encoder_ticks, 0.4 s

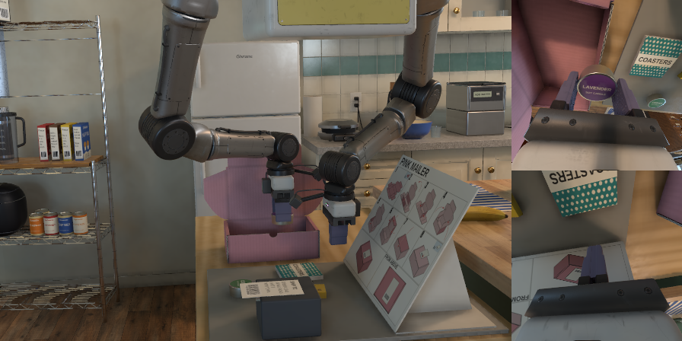R joints 38 21 -126 105 16 -71 36, 146 -83 91, 11 -2 -99, 99 -12 11, 0. L joints 22 15 -75 90 25 -83 -30, 303 3 124, -1 0 -100, -98 19 1, 56. Torso joints 687. Base. Camera -1168 486 506, 95 -27 -17, -28 -96 -3
2486,2286,617,3245,2234,1237,2456,0,2297,2215,1195,3077,2336,1101,1703,56,687,0,0,2048

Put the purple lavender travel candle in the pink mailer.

2486,2286,617,3244,2234,1237,2456,0,2328,2065,1195,2780,2339,1234,1638,51,687,0,0,2048
